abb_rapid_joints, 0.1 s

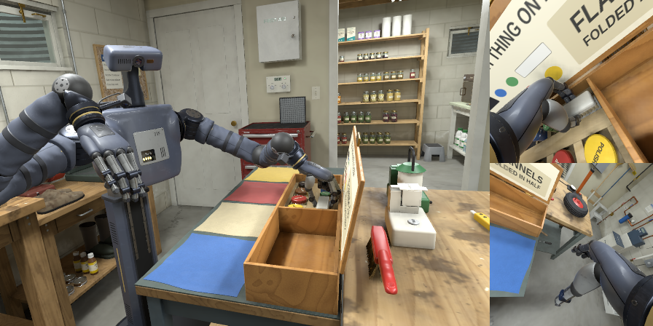R joints 65 65 -28 122 -108 104 -138, 469 -317 247, 0 0 -100, 100 0 0, 96, tips 15 -12 123, 21 106 124, 4 106 125, -13 107 122, -28 104 102. L joints 57 30 -48 92 22 -91 58, 662 211 66, 10 4 -99, -93 -34 -11, 31, tips 15 -23 124, 23 -69 125, 6 -69 125, -10 -43 56, -22 -42 51. Torso joints 672. Base. Camera 1039 -618 432, -61 75 -25, 78 62 -7
T_ROB_R: MoveAbsJ [65.0,64.6,-27.8,121.7,-108.0,103.7,-138.2], vmax, fine, tool0;
T_ROB_R: g_MoveTo 96.0;
T_ROB_R: Set_thumb [14.9,-12.0,123.1];
T_ROB_R: Set_index [21.1,105.6,124.2];
T_ROB_R: Set_middle [3.9,106.3,125.3];
T_ROB_R: Set_ring [-12.6,106.7,121.6];
T_ROB_R: Set_little [-28.2,104.3,102.2];
T_ROB_L: MoveAbsJ [56.7,30.0,-48.1,92.1,21.6,-90.5,57.6], vmax, fine, tool0;
T_ROB_L: g_MoveTo 31.1;
T_ROB_L: Set_thumb [15.0,-23.2,124.0];
T_ROB_L: Set_index [23.2,-69.3,125.0];
T_ROB_L: Set_middle [6.2,-69.4,125.1];
T_ROB_L: Set_ring [-10.5,-42.6,56.0];
T_ROB_L: Set_little [-22.0,-41.6,51.0];
Set_torso [672.2];
Set_base [0.0,0.0,0.0];

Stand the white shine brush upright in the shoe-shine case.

T_ROB_L: MoveAbsJ [56.5,30.0,-48.1,92.0,21.4,-90.2,57.7], vmax, fine, tool0;
T_ROB_L: g_MoveTo 16.5;
T_ROB_L: Set_thumb [16.1,-39.8,120.0];
T_ROB_L: Set_index [22.3,-61.9,123.2];
T_ROB_L: Set_middle [6.1,-62.0,122.2];
T_ROB_L: Set_ring [-10.7,-42.8,55.7];
T_ROB_L: Set_little [-21.5,-41.7,50.9];
